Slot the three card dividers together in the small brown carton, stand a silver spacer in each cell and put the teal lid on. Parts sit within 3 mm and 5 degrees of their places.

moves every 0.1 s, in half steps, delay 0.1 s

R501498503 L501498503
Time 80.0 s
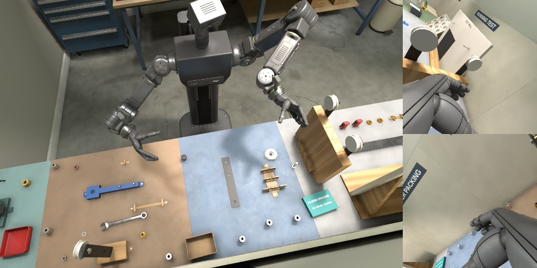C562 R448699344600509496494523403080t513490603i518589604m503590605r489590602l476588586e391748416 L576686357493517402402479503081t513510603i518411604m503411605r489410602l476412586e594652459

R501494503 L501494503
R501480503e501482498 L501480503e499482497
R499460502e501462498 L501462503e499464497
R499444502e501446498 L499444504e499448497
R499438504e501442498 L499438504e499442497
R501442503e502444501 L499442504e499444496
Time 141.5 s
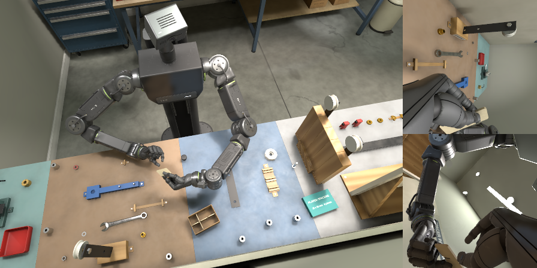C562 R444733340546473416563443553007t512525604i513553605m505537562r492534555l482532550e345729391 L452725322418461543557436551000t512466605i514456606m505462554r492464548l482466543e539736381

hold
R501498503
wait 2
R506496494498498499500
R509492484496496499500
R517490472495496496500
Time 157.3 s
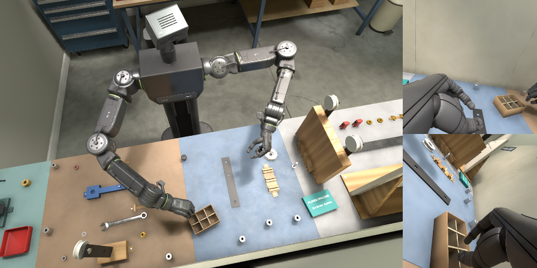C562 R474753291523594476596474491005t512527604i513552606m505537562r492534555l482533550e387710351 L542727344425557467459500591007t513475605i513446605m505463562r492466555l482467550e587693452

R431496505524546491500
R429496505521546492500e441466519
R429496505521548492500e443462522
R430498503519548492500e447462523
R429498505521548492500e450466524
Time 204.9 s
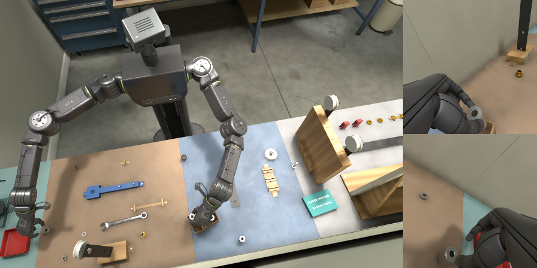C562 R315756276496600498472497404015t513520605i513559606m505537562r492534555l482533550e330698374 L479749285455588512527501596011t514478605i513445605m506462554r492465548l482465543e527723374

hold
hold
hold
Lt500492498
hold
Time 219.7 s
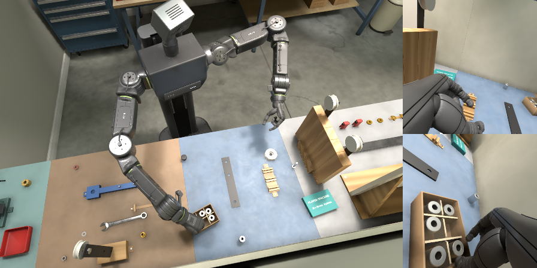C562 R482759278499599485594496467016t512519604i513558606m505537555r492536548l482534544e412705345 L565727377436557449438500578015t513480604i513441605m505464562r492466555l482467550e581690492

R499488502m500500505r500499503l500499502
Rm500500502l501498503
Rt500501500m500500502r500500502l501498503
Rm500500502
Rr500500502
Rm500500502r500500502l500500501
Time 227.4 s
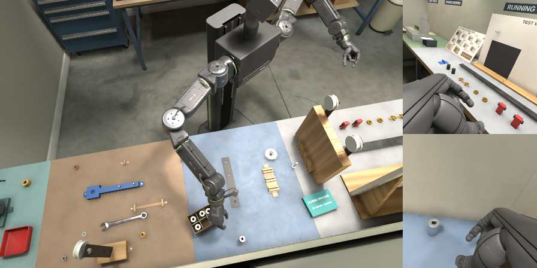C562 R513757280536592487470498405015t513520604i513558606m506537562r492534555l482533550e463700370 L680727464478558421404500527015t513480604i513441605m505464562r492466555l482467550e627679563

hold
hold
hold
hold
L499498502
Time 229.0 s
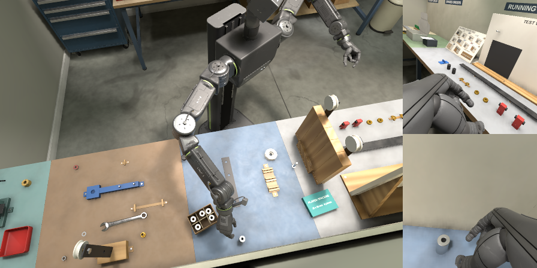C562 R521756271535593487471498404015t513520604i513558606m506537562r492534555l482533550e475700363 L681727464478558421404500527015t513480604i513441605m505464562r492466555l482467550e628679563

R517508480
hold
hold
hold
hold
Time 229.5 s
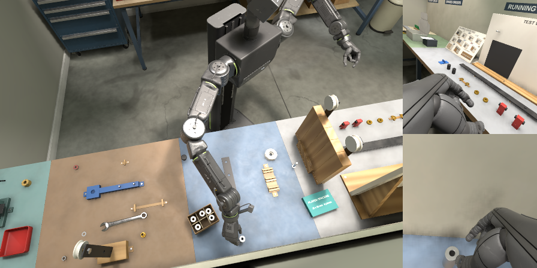C562 R526757266535593487470497404015t513520604i513558606m506537562r492534555l482533550e482701359 L681727464478558421404500527015t513480604i513441605m505464562r492466555l482467550e627679563

R504510501t500496500i500505500
R509522499497502501500
R515536499
R518542497
R516536497
R509526497
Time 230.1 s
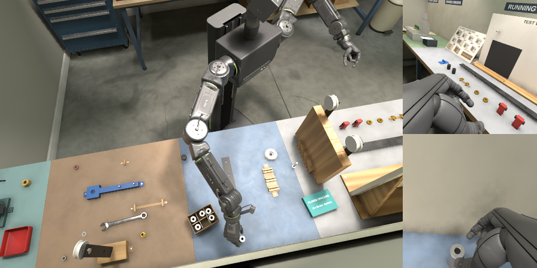C562 R528762265535593486470496405021t512516604i513563606m506537562r492534555l482533550e485703358 L681727464478558421404500527015t513480604i513441605m505464562r492466555l482467550e628679563

hold
hold
R499500502
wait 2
Rt500506500i500494500
R501498504
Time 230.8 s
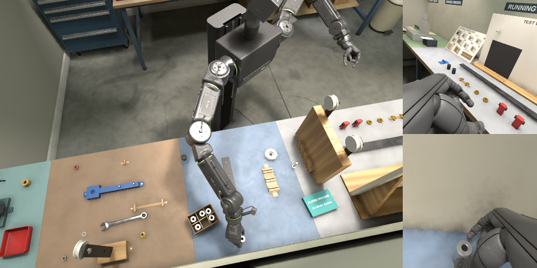C562 R529766265535593485470496405021t512516604i513563606m506537562r492534555l482533550e487705358 L681727464478558421404500527015t513480604i513441605m505464562r492466555l482467550e628679563

Ri500494500
Rt500505500i500493500
Ri500493500
Rt500502500i500496499
Rt501506498i501493497m500500498r500500499l500500499
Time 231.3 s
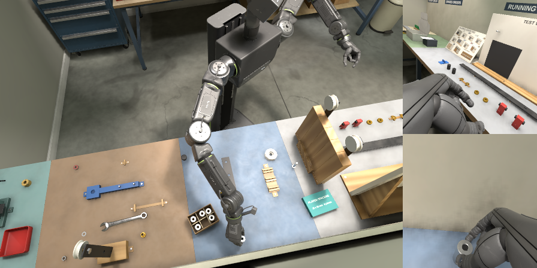C562 R529766265535593485470496405012t512522605i513556606m506537562r492534555l482533550e487705358 L681727464478558421404500527015t513480604i513441605m505464562r492466555l482467550e628679563

Rt501508498i501493497m500500497r500500497l501500498
Rt501510498i501491498
Rt501510498m500500497l501500498
R499494502m500500497r500500498l500500498
R499488502r500500498l500500498
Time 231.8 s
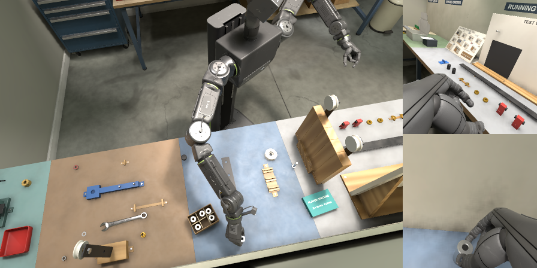C562 R529766265535593485470496405011t513523605i512555606m506537559r492534553l483533548e487705358 L681727464478558421404500527015t513480604i513441605m505464562r492466555l482467550e628679563

R497472503
R492448506t501508498i502490497m500500497r500500498l500501498e482476503
R477428512e462466513
R458414520499502497500e443464520
R431420533499502496500i501492498r500501498l500501499
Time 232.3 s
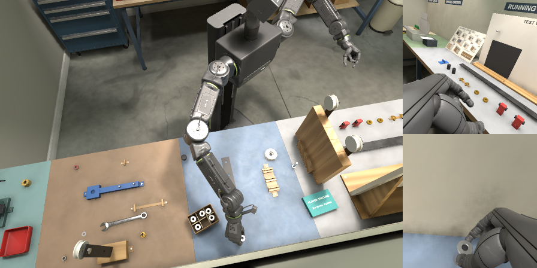C562 R528759265535593485470496405011t512522605i513554606m506537555r492534550l482534545e484702359 L681727464478558421404500527015t513480604i513441605m505464562r492466555l482467550e627679563

R404438543500502494500
R385462551500502494500
R372482558498502493500
R372498558498504493500
R379510556
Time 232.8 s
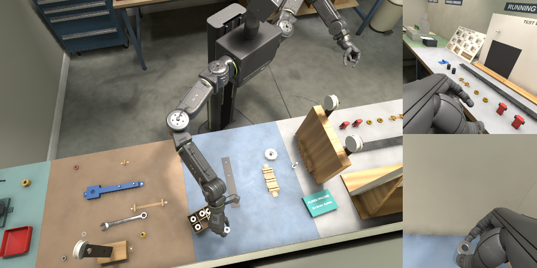C562 R510748273537591484468496405011t512522605i513555606m506537554r492535548l482535544e465699368 L681727464478558421404500527015t513480604i513441605m505464562r492466555l482467550e628679563

R399516546499502496500
R424520535
R451516522
R475510513501500498500
hold
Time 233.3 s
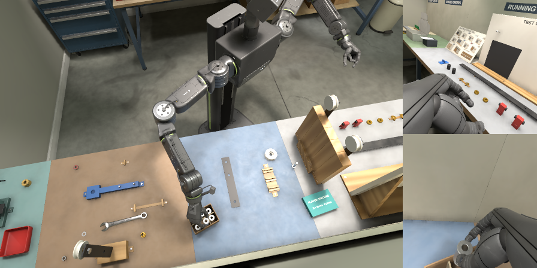C562 R491751281540590482466497406011t512522605i513555606m506537554r492535548l482535544e453699380 L681727464478558421404500527015t513480604i513441605m505464562r492466555l482467550e628679563

hold
hold
hold
R500506500
R500516500
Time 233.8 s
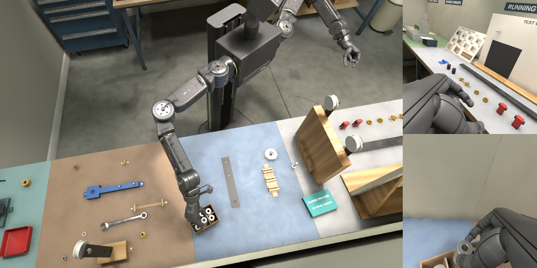C562 R490752282540590483466497406011t512522605i513555606m506537554r492535548l482535544e452700381 L681727464478558421404500527015t513480604i513441605m505464562r492466555l482467550e628679563

R502530501
R502540501
R500544500
R499540502
R499530502
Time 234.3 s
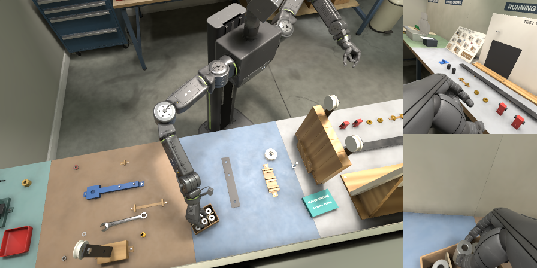C562 R490758282540590483466497406011t512522605i513555606m506537554r492535548l482535544e453700379 L681727464478558421404500527015t513480604i513441605m505464562r492466555l482467550e628679563

R499522502
R500512500
R499506502
R499502502
hold
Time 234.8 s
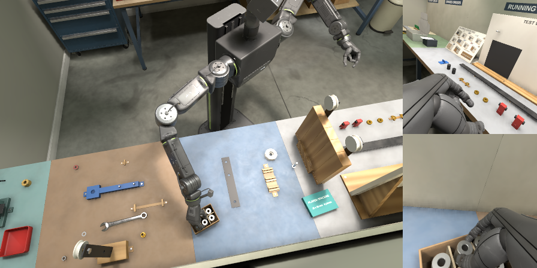C562 R490763281540590483466497406011t512522605i513555606m506537554r492535548l482535544e455701378 L681727464478558421404500527015t513480604i513441605m505464562r492466555l482467550e628679563

hold
hold
Rt501505499i501496499
Rt501500500i500499500
Rt500499500i500501500
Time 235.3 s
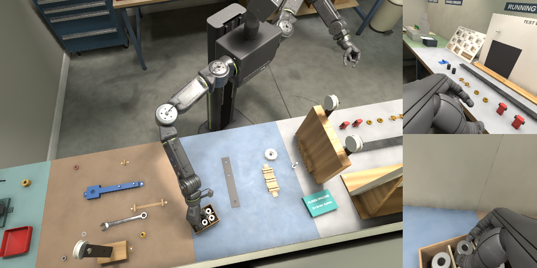C562 R490763281540590483466497406011t512522605i513555606m506537554r492535548l482535544e455701378 L681727464478558421404500527015t513480604i513441605m505464562r492466555l482467550e628679563

Rt500498500i500501500
Rt500497500i500504500m500500501r500500501l500500501
Rt500499500m500500504r500498502l500500502
Rm500500505r500498503l500500503
Rm500500505
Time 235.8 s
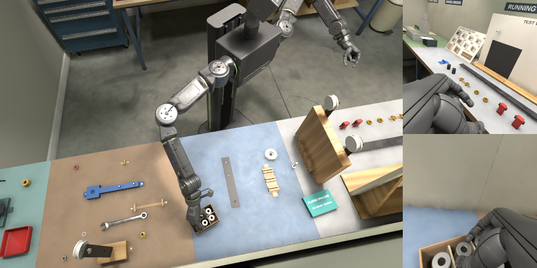C562 R490763282540590483466497406015t513519605i513557606m506537556r492535549l482535545e455701378 L681727464478558421404500527015t513480604i513441605m505464562r492466555l482467550e628679563

hold
Ri499503500r500500501
Rr500500501l500499501
R499494502
R499490502r500500501
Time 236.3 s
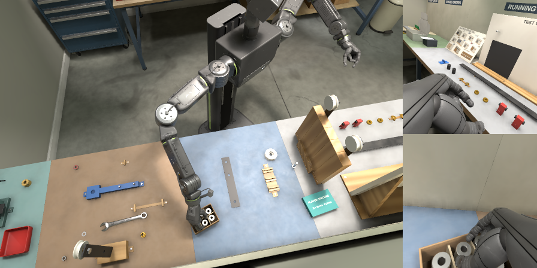C562 R490763282540590483466497406015t513520605i513558605m506537560r492533552l482534547e455701378 L681727464478558421404500527015t513480604i513441605m505464562r492466555l482467550e628679563

R499482502r500501501
R499476502i500502500
R499474502i500501500r500501501
R499474502i500499500m499500501r500500502l500500501
R500478500l501499502
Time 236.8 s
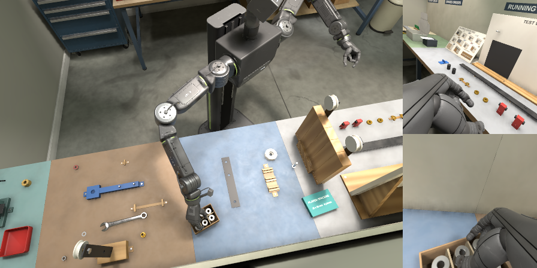C562 R490760282540590483466497406016t513520605i512560605m506537560r492534553l482534548e454700379 L681727464478558421404500527015t513480604i513441605m505464562r492466555l482467550e628679563

R500484500i500498500m500500502
Rm500500501
Rm500500501r500500501
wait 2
R501498511504500499500
R500496521511500499500
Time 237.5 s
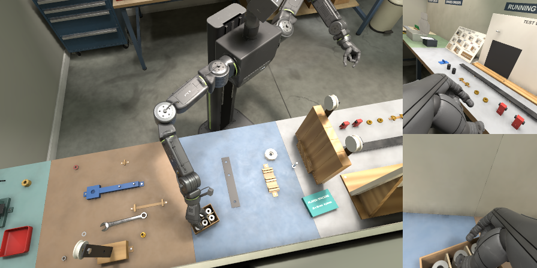C562 R490757281540590483466497406015t513520605i512559606m505536562r492534555l482533550e453700379 L681727464478558421404500527015t513480604i513441605m505464562r492466555l482467550e628679563

R502494539522500497500
R502492553531498495500
R505492564537498495500
R506492567540498494500
R505492556535498496500
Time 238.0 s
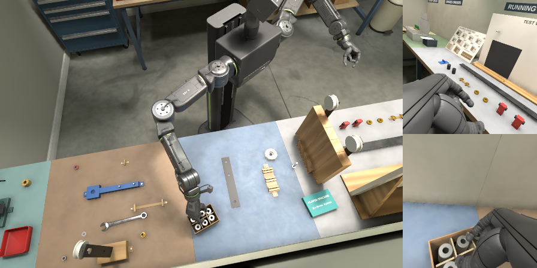C562 R491757289542591496467511406015t513520605i512559606m505536562r492534556l482533550e451699381 L681727464478558421404500527015t513480604i513441605m505464562r492466555l482467550e628679563

R503494543527498496500
R502496526
R502496513509500499500
R500498506
hold
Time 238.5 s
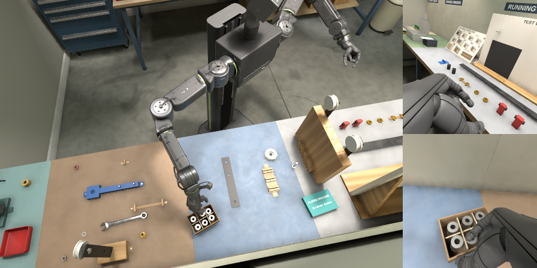C562 R491756297544589512468528410015t513520605i512559606m505536562r492534556l482533550e450699383 L681727464478558421404500527015t513480604i513441605m505464562r492466555l482467550e628679563

hold
R506504494
R513510485
R519518479
R522522476
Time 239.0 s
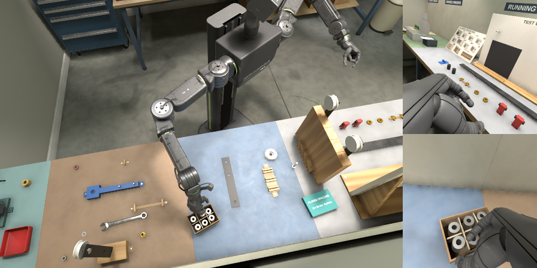C562 R493757296544589512468529410015t513520605i512559606m505536562r492534556l482533550e451699382 L681727464478558421404500527015t513480604i513441605m505464562r492466555l482467550e628679563

R516524482
R509522490
R503518499
R499512502
hold
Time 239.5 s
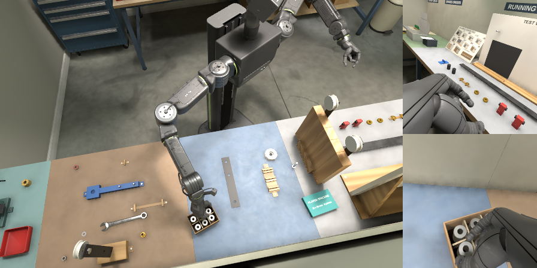C562 R495761293544589513468529410015t513520605i512559606m505536562r492534556l482533550e455700378 L681727464478558421404500527015t513480604i513441605m505464562r492466555l482467550e628679563

hold
R500500506
R499500508
R501500511
R501500511
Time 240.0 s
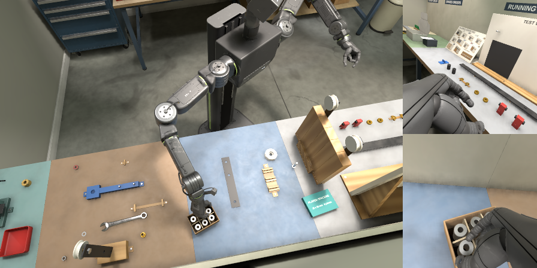C562 R495762294544589512468529410015t513520605i513559605m505536562r492534556l482533550e454700378 L681727464478558421404500527015t513480604i513441605m505464562r492466555l482467550e628679563

hold
R500496506
R499488504
R499480502
R499470502
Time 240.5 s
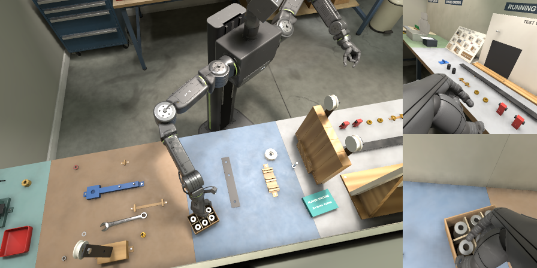C562 R495761295544589512467529410015t513520605i512559606m505536562r492534556l482533550e454700379 L681727464478558421404500527015t513480604i513441605m505464562r492466555l482467550e628679563

R499464502
R499470502
hold
hold
hold
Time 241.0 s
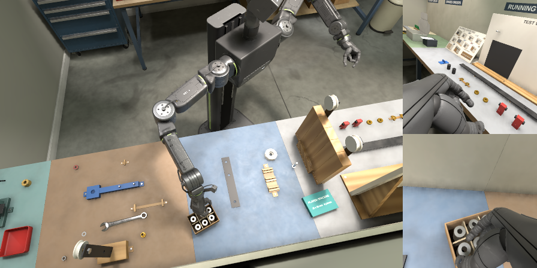C562 R495756295544589512467529410015t513520605i512559606m505536562r492534556l482533550e453699379 L681727464478558421404500527015t513480604i513441605m505464562r492466555l482467550e628679563

hold
R499498496
R499498489
R499498483
R500498481
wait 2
